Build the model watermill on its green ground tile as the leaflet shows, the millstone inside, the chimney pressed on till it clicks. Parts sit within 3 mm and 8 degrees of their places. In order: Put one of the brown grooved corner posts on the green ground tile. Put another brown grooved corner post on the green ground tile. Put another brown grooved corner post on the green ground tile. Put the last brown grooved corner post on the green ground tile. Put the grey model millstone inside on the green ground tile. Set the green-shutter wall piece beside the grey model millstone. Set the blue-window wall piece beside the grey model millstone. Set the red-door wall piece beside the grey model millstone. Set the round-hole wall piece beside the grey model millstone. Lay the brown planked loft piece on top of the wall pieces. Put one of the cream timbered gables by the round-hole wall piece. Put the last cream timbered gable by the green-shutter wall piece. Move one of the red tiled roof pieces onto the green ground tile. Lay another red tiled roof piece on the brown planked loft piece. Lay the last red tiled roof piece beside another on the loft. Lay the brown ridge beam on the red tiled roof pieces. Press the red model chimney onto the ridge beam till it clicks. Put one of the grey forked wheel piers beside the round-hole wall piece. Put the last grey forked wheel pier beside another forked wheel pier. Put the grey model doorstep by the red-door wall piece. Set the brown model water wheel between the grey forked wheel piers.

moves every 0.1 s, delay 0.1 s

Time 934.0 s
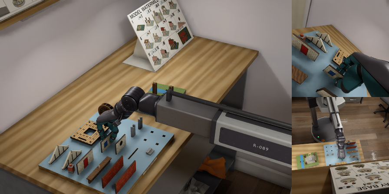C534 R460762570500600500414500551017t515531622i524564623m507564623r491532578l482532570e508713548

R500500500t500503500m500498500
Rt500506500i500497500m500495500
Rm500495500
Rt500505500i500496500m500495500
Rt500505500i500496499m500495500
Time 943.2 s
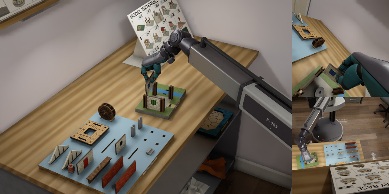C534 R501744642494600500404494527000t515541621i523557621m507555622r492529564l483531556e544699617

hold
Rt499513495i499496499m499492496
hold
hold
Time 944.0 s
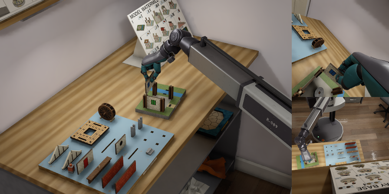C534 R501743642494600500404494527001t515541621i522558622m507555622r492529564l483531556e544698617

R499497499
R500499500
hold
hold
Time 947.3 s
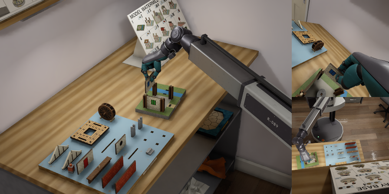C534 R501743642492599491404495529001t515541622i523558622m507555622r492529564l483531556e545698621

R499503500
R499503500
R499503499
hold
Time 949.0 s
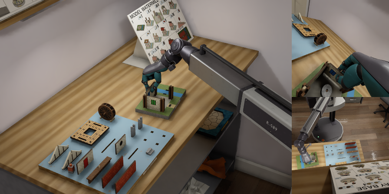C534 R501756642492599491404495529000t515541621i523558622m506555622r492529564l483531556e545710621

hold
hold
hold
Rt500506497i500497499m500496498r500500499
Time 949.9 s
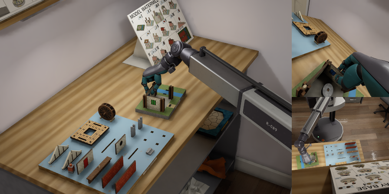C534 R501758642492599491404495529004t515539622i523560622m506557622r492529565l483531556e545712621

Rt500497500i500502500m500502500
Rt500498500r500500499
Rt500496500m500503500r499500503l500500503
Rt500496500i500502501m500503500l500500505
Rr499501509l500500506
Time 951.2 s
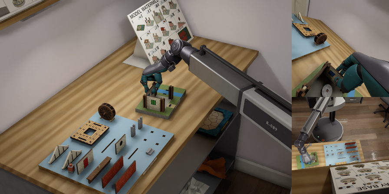C534 R501755642492599491404495529013t515534622i524562623m506562622r491531578l482532570e545710621

R495478492t500498500i500501500m501502500l500500501
R490483483501501500500
R483489472501502499500
R476495462501503499500
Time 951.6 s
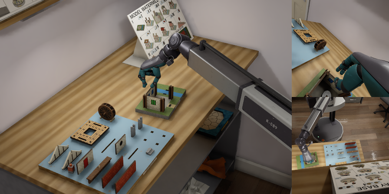C534 R498747637492599492405495530016t515532622i524563623m507563622r491532578l482532570e543703617

R473500456501503499500
R471502453501503499500
R471502452501503499500
R471502452501503499500
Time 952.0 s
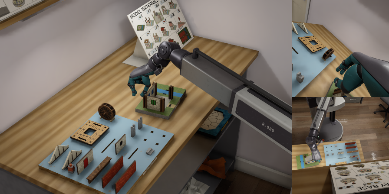C534 R487747619493600493406496534016t515532622i524563623m507564622r491532578l482532570e534702600

R471503452501503499500
R471503453501503499500
R471503453501503499500
R472503452501503498500
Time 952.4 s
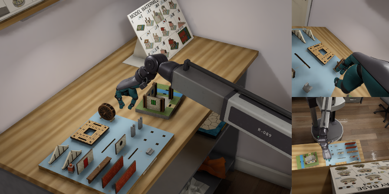C534 R475748599495600495408497538016t515532622i524563623m507564622r491532578l482532570e524702580

R471503452501504498500
R471502452501504499500
R472503453500503499500
R472503452500503499500
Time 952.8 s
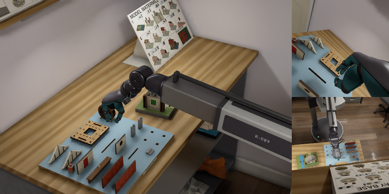C534 R463749579497600497410498543016t515532622i524563623m507564622r491532578l482532570e513703561

R471503453501503499500
R471503453501503499500
R472503453501503499500
R472504454501503499500
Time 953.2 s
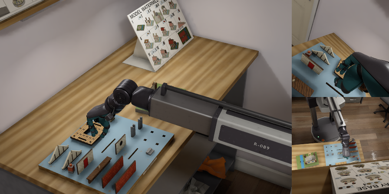C534 R452750560498600498412499548016t515532622i524563623m507564622r491532578l482532570e502703542

R475504459501503499500
R481505468
R487506479500501500500
R494507490
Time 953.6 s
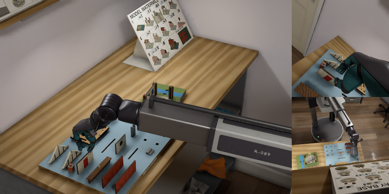C534 R443752545500600500414500551016t515532622i524563623m507564622r491532578l482532570e492705526

R498507497
R499505500
hold
R500501501
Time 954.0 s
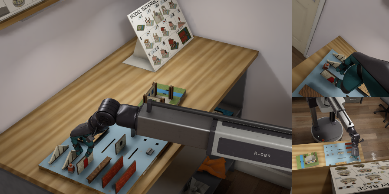C534 R441755542500600500414500551016t515532622i524563623m507564622r491532578l482532570e490707524

hold
hold
hold
hold
hold
R500500501
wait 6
R501508500
R502515500
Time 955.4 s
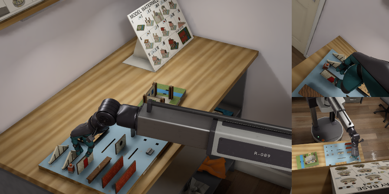C534 R441755542499600499414500551016t515532622i524563623m507564622r491532578l482532570e491707524

R501517500
R500515501
R500510501
hold
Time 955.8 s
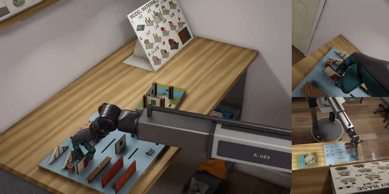C534 R442761542500600499414500551016t515532622i524563623m507564622r491532578l482532570e491713524

hold
Rt500501501i500498500m500499501
Rt500505500i500495499m500496500
Rm500495500
Rt500505500i500496499m500494500
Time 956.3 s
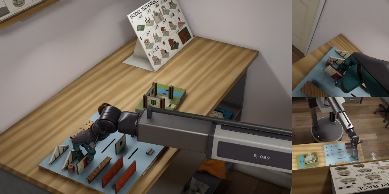C534 R442762542500600499414500551014t515533622i524561623m507562623r491532578l482532570e491714524

Rt500504500m500495500
Rt500503500i499500500m500495500
Rt500504500i500501500m500495500
Rt500499500m499500500
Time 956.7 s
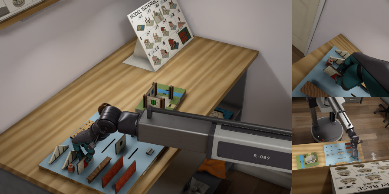C534 R442762542500600499414500551004t515538622i524557622m507556623r491532578l482532570e491713524

hold
Ri500501500
hold
Ri500501501
Ri500501501
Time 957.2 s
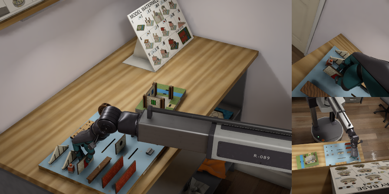C534 R442762542500600499414500551006t515537622i524559622m506556623r491532578l482532570e491713524

hold
Ri500498500
Ri500495499
hold
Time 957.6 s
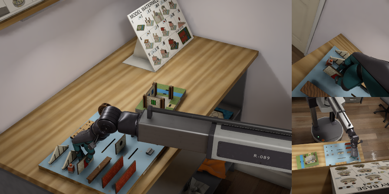C534 R442762542500600499414500551006t515537622i524559622m506556623r491532578l482532570e491713524

Ri500495499
Rt501503499i500499500m500498499
Rt501510497i499496499m500494498r500499497l501500498
Rt502517493i498494498m500492496r500499496l501499496
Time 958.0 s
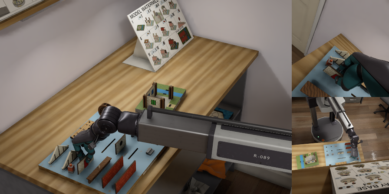C534 R442762542500600499414500551003t515537622i524555621m506556623r491532578l482532570e491714524

Rt502518492i498492497m500491496r500499496l502499496
R500499500i498491497m499491496r500499496l502499496
R500494500r500499496l501500496
R500489500t502516493r500499496l501499496
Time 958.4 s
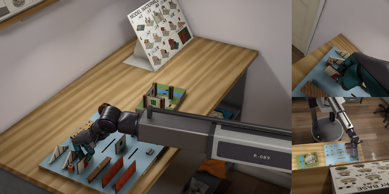C534 R442762542500600499414500551000t515539621i524554621m506555623r492530574l484531565e491713524

R500487501r500499496l501499496
R500488501t502517493r500499496l501500496
R499490501
R499493500r500499496
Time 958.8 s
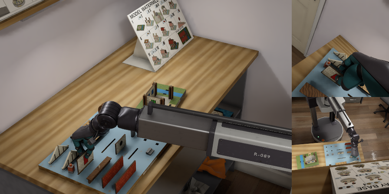C534 R442757542499600499414500551000t515539621i524554621m505554623r492529570l484530560e491709524

R500496500i498493498r500499496l500500498
R500498501
R500499501r500500496
hold
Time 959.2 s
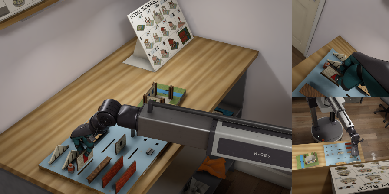C534 R442755542499600499414500551000t514539622i523554621m505554623r492528566l484531557e491708524

hold
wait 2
R505499507
R511497514
R518495524
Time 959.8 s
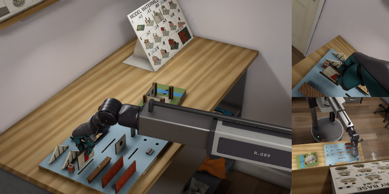C534 R443755544500600500414500551000t514539622i523554621m505554623r492528565l484531557e492707525

R525494532500499500500
R530492537
R533491541500499499500
R533491542501499499500
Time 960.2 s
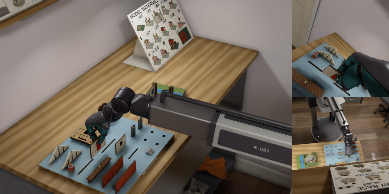C534 R454752557499600500413500550000t514539622i523554621m505554623r492528565l484531557e501705535

R533492542501498500500
R533492541
R534492542500499499500
R534492542500499499500
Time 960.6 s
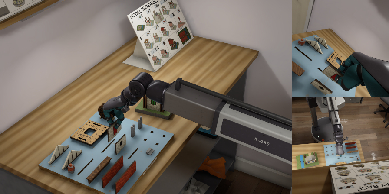C534 R468748574499600500412499548000t514539622i523554621m505554623r492528565l484531557e514702549

R533492542
R533492542501499500500
R533492541
R533492541500499499500
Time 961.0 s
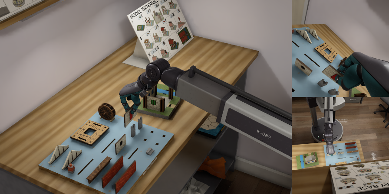C534 R481745590499600501412499547000t514539622i523554621m505554623r492528565l484531557e526699564

R533491542500498499500
R533491542
R534492542501499500500
R533492542501499500500
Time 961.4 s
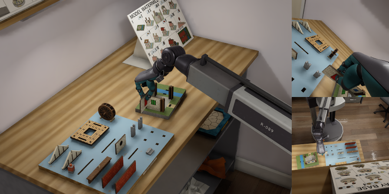C534 R497741609500600501410499545000t514539622i523554621m505554623r492528565l484531557e538696580

R533492542
R532493540501499499500t501517493m500491495r500501497
R530494537
R524496530500499500500
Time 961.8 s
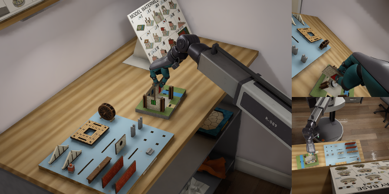C534 R511738626500600502410499543000t514539622i523554621m506554622r492529565l484531556e550694595

R518499523
R510503513
R503506505
R500506501
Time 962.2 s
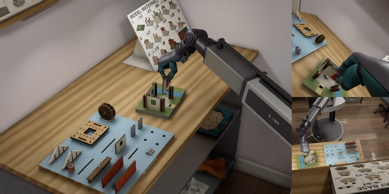C534 R518738635499600502409499542000t514539622i523554621m506554622r492529564l483531556e557693604

R499504500
hold
R499501499
hold
hold
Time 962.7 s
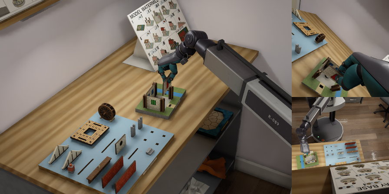C534 R518740635500600502409499542000t514539622i523554621m506554622r492529564l483531556e557695604

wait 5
R499500499
hold
hold
Ri499494498
hold
hold
R499501500
R498503501500500499500
R498505501499500499500
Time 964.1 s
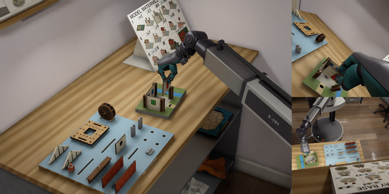C534 R518740634500600502409499542000t514539622i523554621m506554622r492529564l483531556e557695604

R499505500498501499500
R500505500
R499504500
R499503500
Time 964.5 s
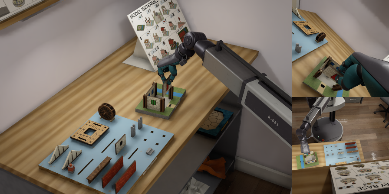C534 R518742635501600500410501543000t514539622i523554621m506554622r492529564l483531556e556696605

R499502500
R499503500
R499503500
hold
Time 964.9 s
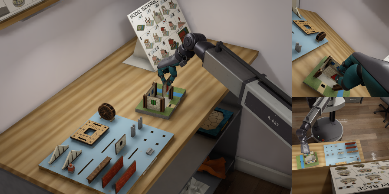C534 R518743635501600500410501543000t514539622i523554621m506554622r492529564l483531556e556697605

hold
hold
R499507500
R499513499
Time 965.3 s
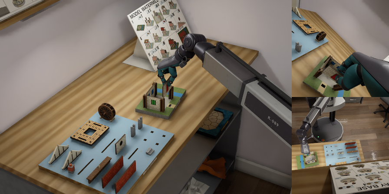C534 R518744635501600500410501543000t514539622i523554621m506554622r492529564l483531556e556698605

R499517499
R500518499
R500518500
R499518500
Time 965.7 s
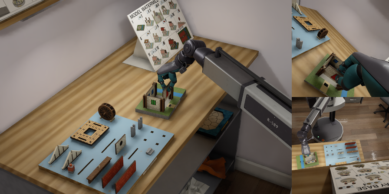C534 R518751635501600500410501543000t514539622i523554621m506554622r492529564l483531556e556703604

R499517500
R499514500
R500508500
hold
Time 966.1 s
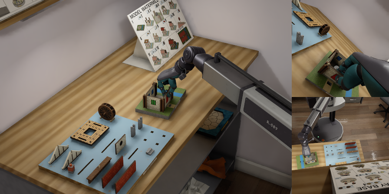C534 R518758635501600500410501543000t514539622i523554621m506554622r492529564l483531556e556709605

hold
R499500499
hold
R499500500
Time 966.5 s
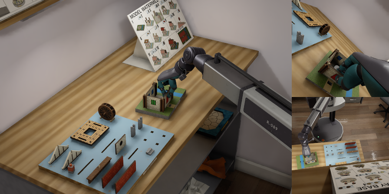C534 R518758635501600500410501543000t514539622i523554621m506554622r492529564l483531556e556710604

Rt501510496i500497499m499494497r500500499
Rt500502500i500499500m500499500r500500499l500500501
Rt500499500i500501500m500501500r499500500l500500499
Rr499500500l501500500
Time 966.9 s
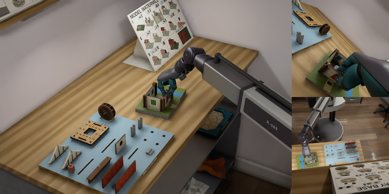C534 R518758635501600500410501543002t514538622i524554621m506555623r493529564l483530556e556710604

Rt500500499i500501500m500501499r500500499l501500500
Rt500499499i500501500r501500500
Rt500496500i500504501m500504500
Rt500495500i500506501m500506500r499501506l500500502
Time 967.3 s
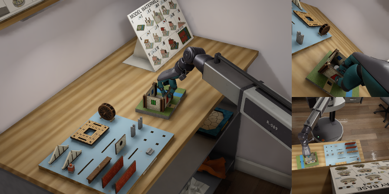C534 R518758635501600500410501543004t514536621i524556621m506556622r493529564l483530556e556710604

Rt501497500i500506501r499501507l499500508
Rm500503500r499500505l499500507
Rr499501508l499502510
Rl500502507
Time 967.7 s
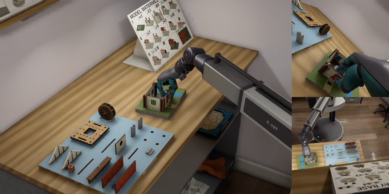C534 R518758635501600500410501543014t515533621i524562622m506562622r492529571l482530563e556710604

Rr500502504
Rr500501502l500501504
hold
R499497500
R499489500
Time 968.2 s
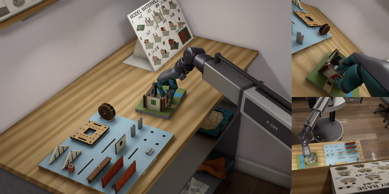C534 R518758635501600500410501543014t515532621i524562622m506562622r491531578l482532569e556710604

R499482499
R498479497
R494479492t500499501i500502501m500502501
R488483484
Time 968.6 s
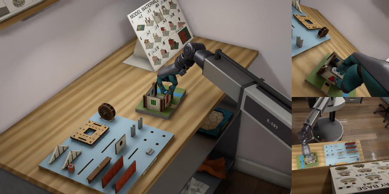C534 R518752634501600500410501543014t515532621i524562622m506562622r491531578l482532570e556704604

R482490474500501500500i500501500
R476496463500502500500
R472500457
R469503454499501500500
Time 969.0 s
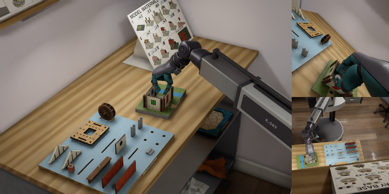C534 R511747624501600500410501545017t515531622i524563623m506564623r491531578l482532570e550700594

R469504453499502500500
R469505454
R469505453500502501500
R470505453
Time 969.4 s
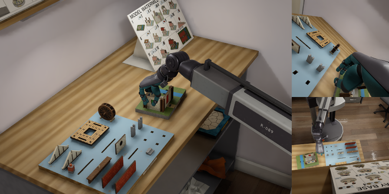C534 R498748605501600500412501547017t515531622i524563623m506564623r491531578l482532570e540701577

R470504454500501501500
R469504454500501500500
R469504453499502500500
R470505455
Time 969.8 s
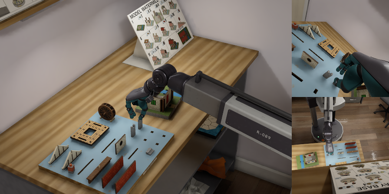C534 R486750585500600500413500549017t515531622i524563623m506564623r491531578l482532570e530703559

R473505459499501501500
R478506467500501501500
R485507477500501500500
R492508488
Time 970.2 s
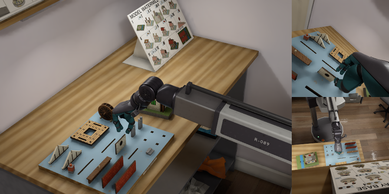C534 R474752568500600500414500551017t515531622i524563623m506564623r491531578l482532570e521705545

R496507496
R499505499
R499504500
hold
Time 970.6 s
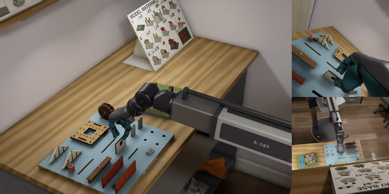C534 R472755564500600500414500551017t515531622i524563623m506564623r491531578l482532570e519707542

hold
hold
hold
hold
R500500501
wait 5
R500507501
